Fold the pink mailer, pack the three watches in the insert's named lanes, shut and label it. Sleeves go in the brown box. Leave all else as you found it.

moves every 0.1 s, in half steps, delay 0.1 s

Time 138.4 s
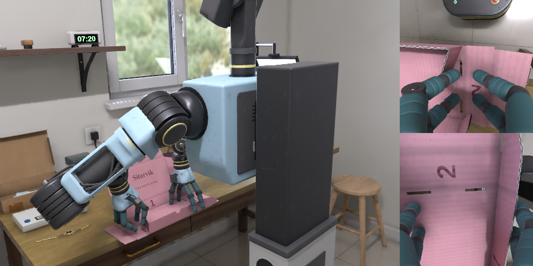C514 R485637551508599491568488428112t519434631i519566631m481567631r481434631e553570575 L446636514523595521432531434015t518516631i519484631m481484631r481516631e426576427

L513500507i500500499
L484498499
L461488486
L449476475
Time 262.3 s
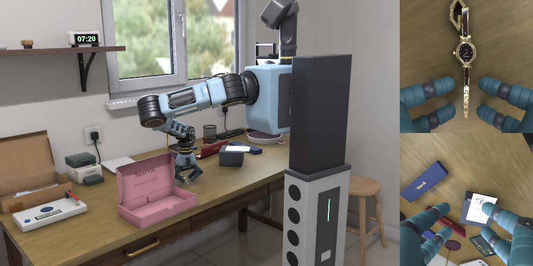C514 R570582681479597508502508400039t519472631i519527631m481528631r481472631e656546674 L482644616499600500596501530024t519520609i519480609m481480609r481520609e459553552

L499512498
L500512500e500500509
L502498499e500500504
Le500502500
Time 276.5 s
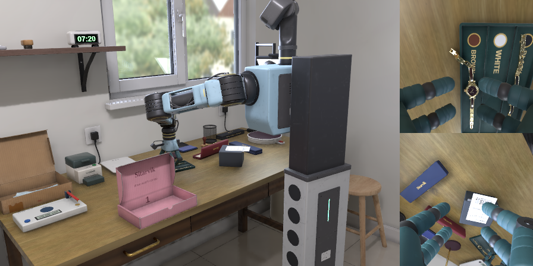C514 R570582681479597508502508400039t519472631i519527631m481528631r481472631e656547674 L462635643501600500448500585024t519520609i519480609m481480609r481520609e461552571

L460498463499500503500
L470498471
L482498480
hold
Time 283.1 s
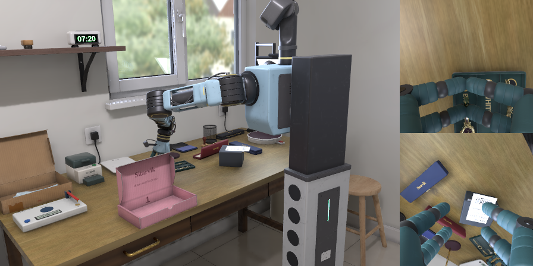C514 R570582681479597508502508400039t519472631i519527631m481528631r481472631e656547674 L448636638479597488451500587000t519506609i519493609m481493609r481507609e462550575

hold
hold
hold
L501504497500498500500
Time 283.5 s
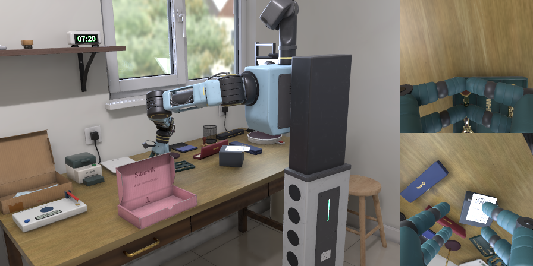C514 R570582681479597508502508400039t519472631i519527631m481528631r481472631e656547674 L447637638479597488449500586000t519506609i519493609m481493609r481507609e462551575

L501508497
L504512500502496499500
L509512504
L512514505
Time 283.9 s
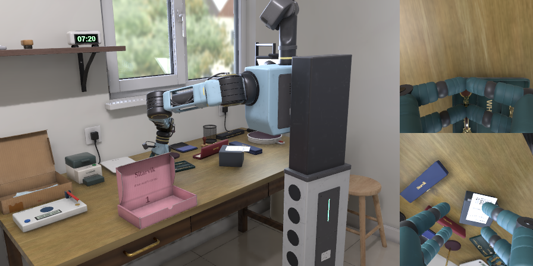C514 R570582681479597508502508400039t519472631i519527631m481528631r481472631e656547674 L447638638479597488449500586000t519506609i519493609m481493609r481507609e463551575

L512512505500500500500
L505510502
L498508497
L494506494
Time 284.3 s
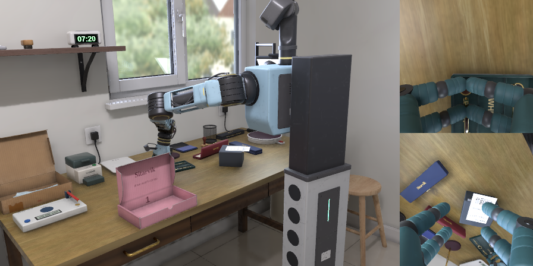C514 R570582681479597508502508400039t519472631i519527631m481528631r481472631e656547674 L449640638480597488448500585000t519506609i519493609m481493609r481507609e463553576

L493504492
hold
hold
Lt500502500i500498499m500500499r500501499
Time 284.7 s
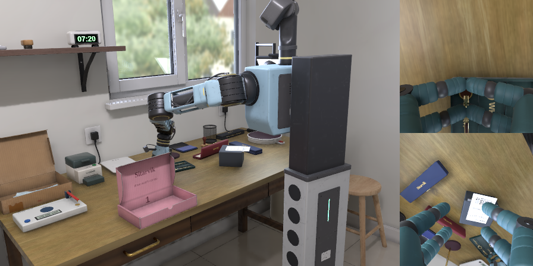C514 R570582681479597508502508400039t519472631i519527631m481528631r481472631e656547674 L448641638480597488448500585000t519506609i519493609m481493609r481507609e463553576

Lt500508500i500493500m500495500r500506500
Lt500510500i500490500m500491500r500509500
hold
hold
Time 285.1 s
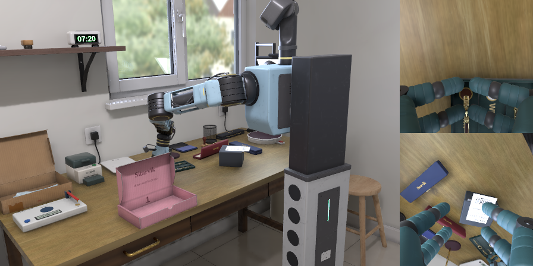C514 R570582681479597508502508400039t519472631i519527631m481528631r481472631e656547674 L448641638480597488448500585008t519512609i519488609m481490609r481511609e463553576

Li500498500
hold
Li500501500
hold
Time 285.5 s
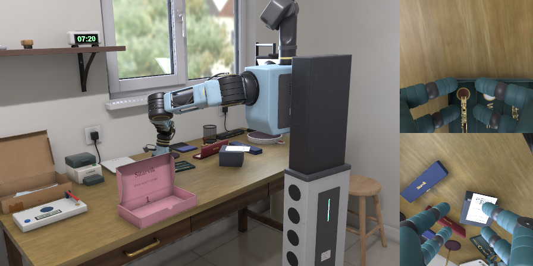C514 R570582681479597508502508400039t519472631i519527631m481528631r481472631e656547674 L448641638480597488448500585017t519516609i519484609m481485609r481516609e463553576

hold
L502486499
L502474499
L501464497
L503460498t500506500i500494500m500493500r500507500
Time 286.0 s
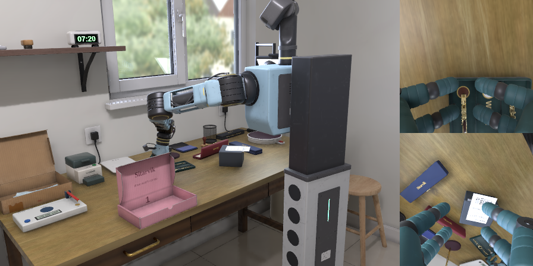C514 R570582681479597508502508400039t519472631i519527631m481528631r481472631e656547674 L448639638479597488448500585016t519516609i519484609m481484609r481516609e463552576

L520450498t500510502i500490502m500489502r500511502
L539440496i500490502
L562422495502498499500
L575410494504494495500
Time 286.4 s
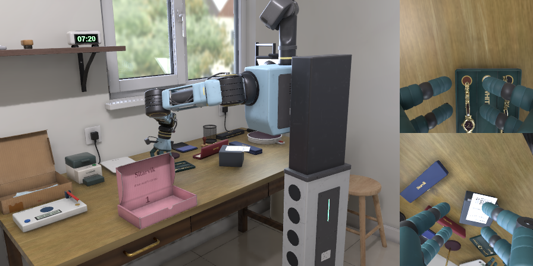C514 R570583681479597508502508400039t519472631i519527631m481528631r481472631e656547674 L453629637479597488448499585035t519526611i519475610m481475610r481525611e461548572

L583402492511484491500
L585398491517476486500e486462464
L586398490521470484500
L586398490524468482500
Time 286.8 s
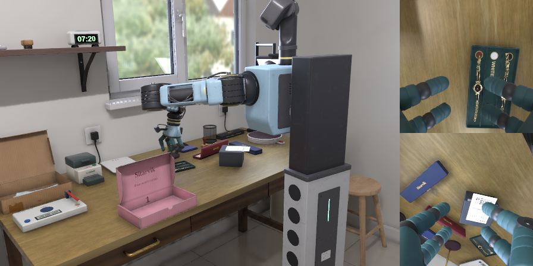C514 R570582681479597507502508400039t519472631i519527631m481528631r481472631e656547674 L464615637484599494441496580036t519526611i519474611m481474611r481526611e459543568

L586398490524468482500
L586398490526468481500
L585400491525468479500
L583402492525466479500
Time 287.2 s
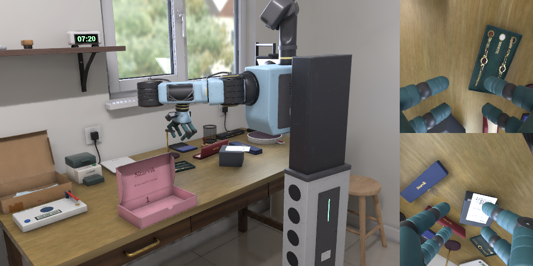C514 R570583681479597507502508400039t519472631i519527631m481528631r481472631e656547674 L478599636494600506427491568036t519526611i519474611m481474611r481526611e457539561

L577410491525466479500
L567422492524468482500
L546448492517478486500
L526472497
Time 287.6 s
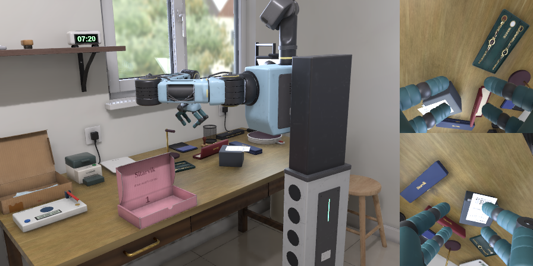C514 R570582681479597508502508400039t519472631i519527631m481528631r481472631e656547674 L491584635502598521414491550036t519526611i519474611m481474611r481526611e457535555

hold
L504496500
hold
hold
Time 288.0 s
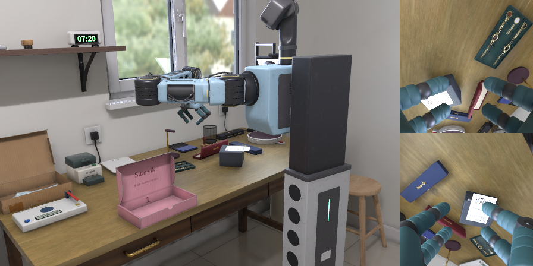C514 R570583681479597508502508400039t519472631i519527631m481528631r481472631e656547674 L492583635503597522413492549036t519526611i519474611m481474611r481526611e457535554

E494499
E476499
E450497
E419496
E391494
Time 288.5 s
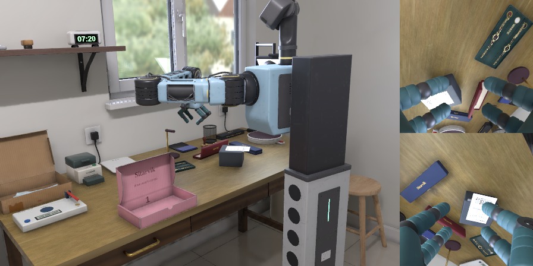C514 R570582681479597508502508400039t519472631i519527631m481528631r481472631e656547674 L492583635503597522413492549036t519526611i519474611m481474611r481526611e457535554

E367493
E349492
E339492
E336491
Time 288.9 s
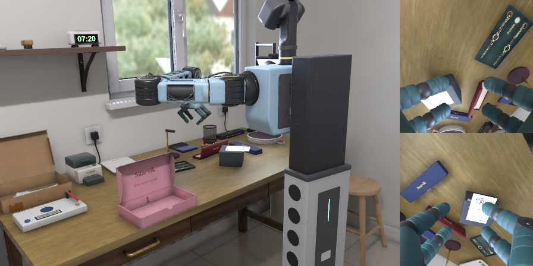C514 R570582681479597508502508400039t519472631i519527631m481528631r481472631e656547674 L492583635503597522413492549036t519526611i519474611m481474611r481526611e457535554

E342492
E356492
E376494
E403495
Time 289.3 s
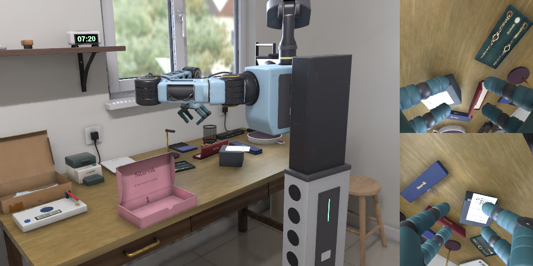C514 R570582681479597508502508400039t519472631i519527631m481528631r481472631e656547674 L492583635503597522413492549036t519526611i519474611m481474611r481526611e457535554

E435497
hold
hold
hold
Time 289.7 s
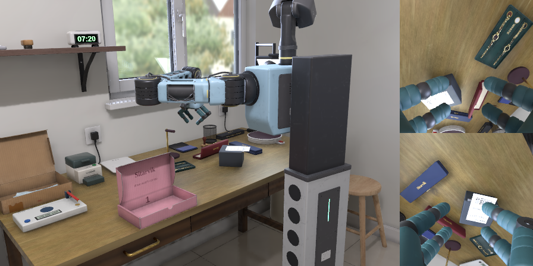C514 R570582681479597508502508400039t519472631i519527631m481528631r481472631e656547674 L492583635503597522413492549036t519526611i519474611m481474611r481526611e457535554

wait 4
Rt500499501i500502501m500502501r500498501
Rt500490502i500511502m500510502r500490502
Rt500478503i500524503m500523503r500476503
Rt500468500i500532501m500532501r500468500
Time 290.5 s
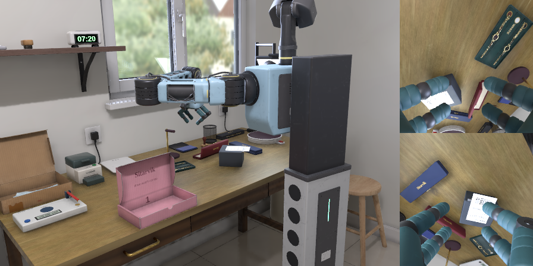C514 R570582681479597508502508400044t519469632i519530632m481530632r481470632e656547674 L492583635503597522413492549036t519526611i519474611m481474611r481526611e457535554

Ri500530498m500530498r500470498
Rt500482497
hold
hold
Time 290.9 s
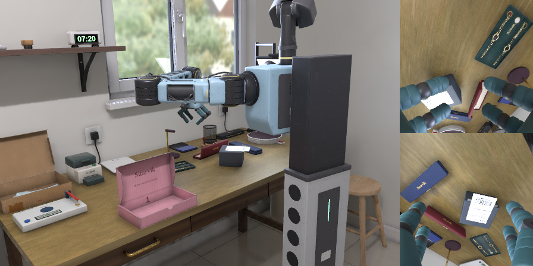C514 R570582681479597508502508400111t519436632i519564632m481564632r481436632e656547674 L492583635503597522413492549036t519526611i519474611m481474611r481526611e457535554

hold
R518508502499514498500t500511500i500489500m500489500r500510500
R539518507496528498500t500512500i500488500m500488500r500512500
R560528512495538496500i500489500m500489500
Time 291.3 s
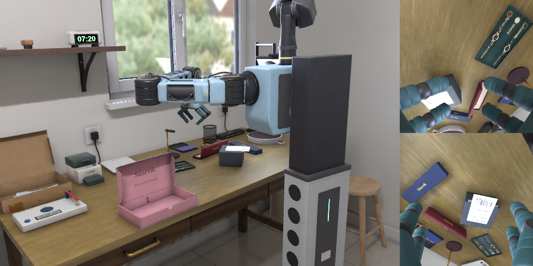C514 R571583681480598508498508400105t519439632i519561632m481561632r481439632e656547674 L492583635503597522413492549036t519526611i519474611m481474611r481526611e457535554

R572534516493542497500t500509499i500490499m500490499r500510499
R580540517493542497500t500510499i500489499m500489499r500510499
R581540519493542497500t500511497i500489496m500489496r500510498
R581542519494542495500t500512488i500488488m500488488r500511490
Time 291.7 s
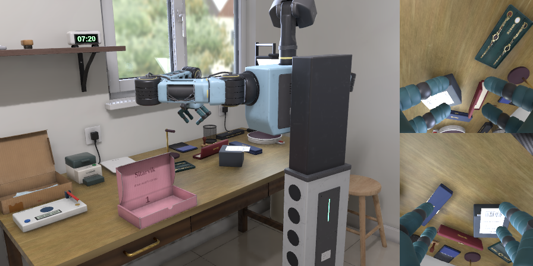C514 R582589684483598509476504403079t519452631i519548631m481548631r481452631e665546668 L493583635503597522413492549036t519526611i519474611m481474611r481526611e457535554

R581540519494544495500t500517482i500483482m500483482r500515485
R583540518494544495500t500514484i500485484m500485484r500516483
R583540518495544496500t500511489i500488488m500489488r500513487
R583540518495544496500t500509494i500491493m500491493r500509491
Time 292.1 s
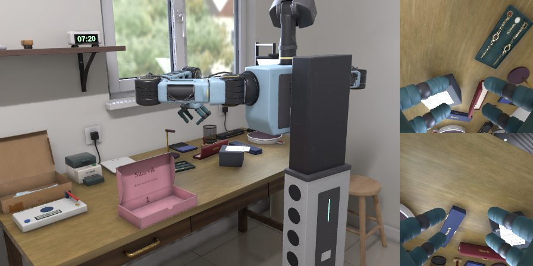C514 R596596687487599509453501412043t519471614i519530615m481530615r481469617e675542661 L492583635504597522413492549036t519526611i519474611m481474611r481526611e457535554

R583540518495544496500t500509497i500492496m500492496r500508495
R581540519494542495500t500509499i500491498m500491498r500508497
R581542519494542495500t500506499i500492499m500492499r500509498
R581542519494542495500t500504499
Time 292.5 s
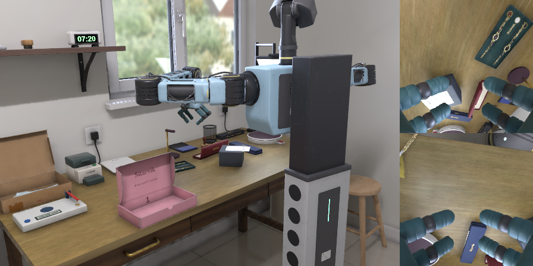C514 R611604691492599508431500428021t519482610i519519610m481519610r481479610e683537652 L493583635503597522413492549036t519526611i519474611m481474611r481526611e457535554

R583540518495544496500i500498498m500498498r500503498
R583540518495544496500t500505497i500494496m500495496r500505496
R583540518495544496500t500501500i500499500m500499500r500501500
R581540519493544497500t500499501
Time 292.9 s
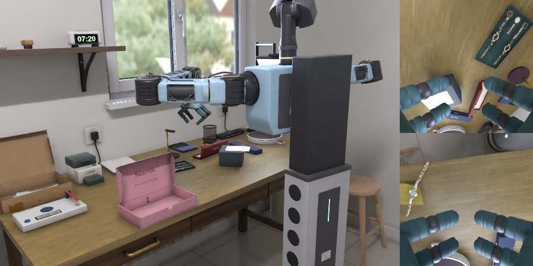C514 R623610694495600506417499445013t519486608i519515607m481515607r481484607e685534649 L493583635503597522413492549036t519526611i519474611m481474611r481526611e457535554

R581540519492542496500
R581540519494542495500
R581542519494542495500
R580546517495542496500
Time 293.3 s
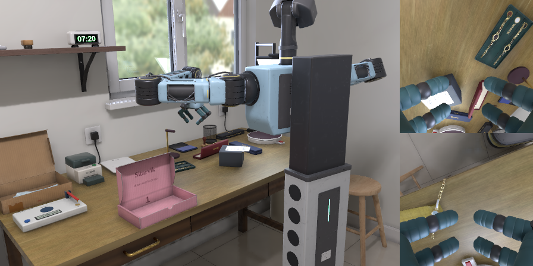C514 R636617697498600502406499466015t519484609i519515609m481516609r481484609e687532646 L493583635503597522413492549036t519526611i519474611m481474611r481526611e457535554

R575550516495540496500
R562556512498528497500
R546560510
R529554504
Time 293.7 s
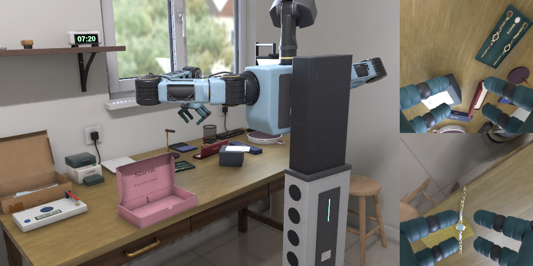C514 R647625700499600500401499486016t519484609i519516609m481516609r481484609e687532646 L493583635503597522413492549036t519526611i519474611m481474611r481526611e457535554

R516544501
R507528500
hold
hold
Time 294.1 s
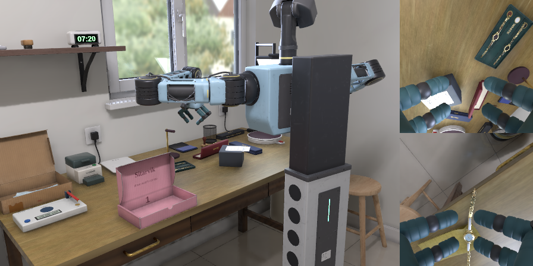C514 R650632701500600500401500487016t519484609i519516609m481516609r481484609e686535648 L493583635503597522413492549036t519526611i519474611m481474611r481526611e457535554

hold
R500498497
hold
R498508497500504500500t500501500r500501500
R492528499500512500500
R489546498500518500500
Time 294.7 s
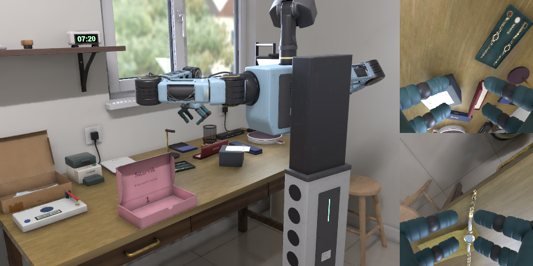C514 R650633701500600500401500487015t519484609i519516609m481516609r481484609e686535648 L493583635503597522413492549036t519526611i519474611m481474611r481526611e457535554

R490558497500518500500
R493550497
R495532496
hold
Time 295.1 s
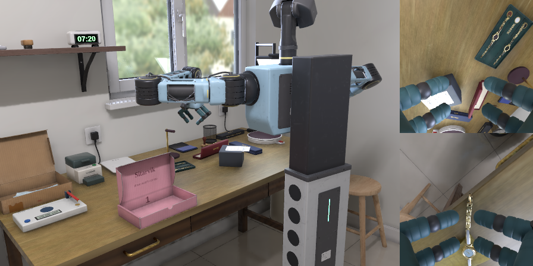C514 R649641701500600499400500496015t519485609i519516609m481516609r481484609e684539651 L493583635503597522413492549036t519526611i519474611m481474611r481526611e457535554

R499504498502502499500
R500500497
hold
hold
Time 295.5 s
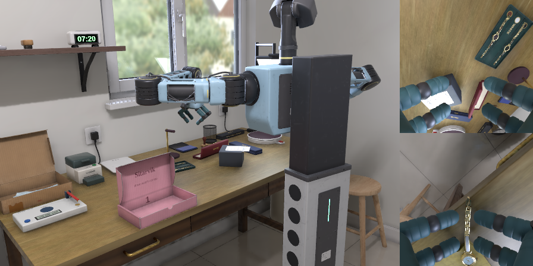C514 R649643701500600500400500497015t519485609i519516609m481516609r481484609e683540652 L493583635503597522413492549036t519526611i519474611m481474611r481526611e457535554

hold
R500502500
R500506500
R499510498
R500510497
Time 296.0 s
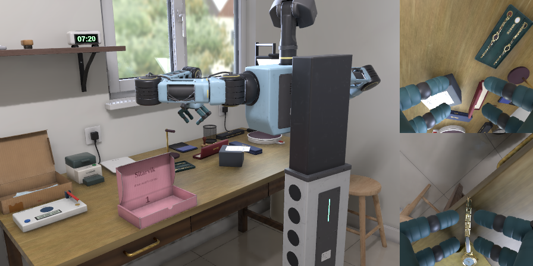C514 R649644701500600500400500498015t519485609i519516609m481516609r481484609e683541652 L493583635503597522413492549036t519526611i519474611m481474611r481526611e457535554

R500510497
R500510497
R500498497
hold
